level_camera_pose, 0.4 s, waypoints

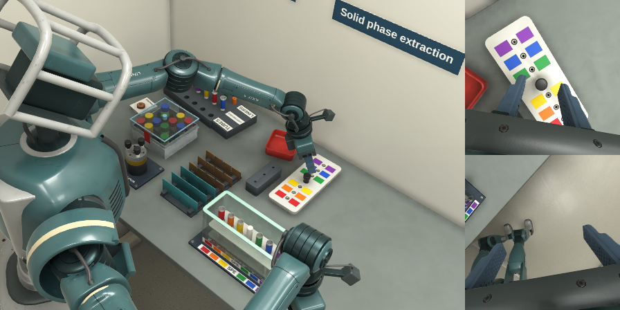R 155 912 552, 0 100 0, 32 0 -95, 110. L 275 1098 1160, 34 94 2, 8 -1 -100, 46. Base. Camera 1188, 4 68 73, 100 -6 0
R539728388500600500532500405110 L569774540534594502508499400046 B500500500

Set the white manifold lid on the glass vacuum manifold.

L569788539
